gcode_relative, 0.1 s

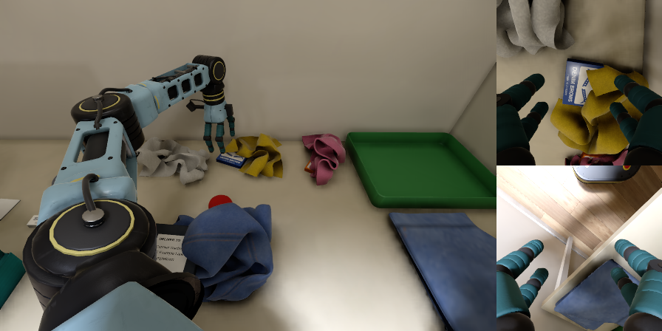R 368 -169 960, 0 0 -100, -1 100 0, 76, tips 19 -46 131, 19 46 131, -19 46 131, -19 -46 131. L 449 601 858, 5 -8 -100, 83 56 0, 75, tips 18 46 131, 19 -46 131, -19 -46 131, -19 46 132. Base. Head 50 42. Camera 107 65 1318, 48 57 -67, 77 -64 0

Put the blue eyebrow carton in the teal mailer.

T2 G91 G1 X2.0 Y-0.1 Z-6.0 A0.0 B0.0 C-0.5 S75.1
